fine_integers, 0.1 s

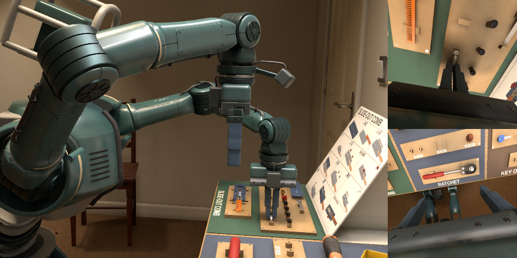R 414 -202 251, 0 0 -100, 0 -100 0, 110. L 517 105 28, 1 0 -100, 100 -5 1, 4. Base. Camera 403 -1007 432, -7 98 -18, 100 8 2
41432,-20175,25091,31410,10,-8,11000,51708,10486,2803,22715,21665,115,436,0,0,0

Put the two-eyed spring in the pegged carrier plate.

41433,-20170,25091,31409,10,-8,11000,51518,10738,3803,22717,21663,117,0,-1,-4,-1
